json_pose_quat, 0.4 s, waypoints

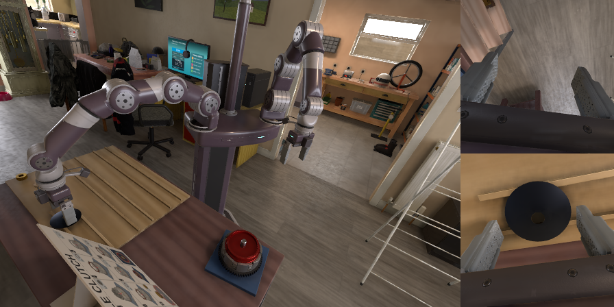R 168 -709 48, -1 0 -100, 88 47 0, 94. L 332 108 239, 0 0 -100, 0 100 0, 94. Base. Camera 841 -518 665, -73 46 -51, 45 88 15
{"right": {"position": [0.168, -0.709, 0.048], "rotation": [0.003, -0.512, -0.859, 0.001], "gripper": 0.094}, "left": {"position": [0.332, 0.108, 0.239], "rotation": [0.001, 0.000, -1.000, -0.001], "gripper": 0.094}, "base": [0.000, 0.000, 0.000]}

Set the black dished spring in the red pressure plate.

{"right": {"position": [0.169, -0.708, 0.028], "rotation": [0.001, -0.515, -0.857, 0.000]}, "left": {"position": [0.333, 0.108, 0.238]}}
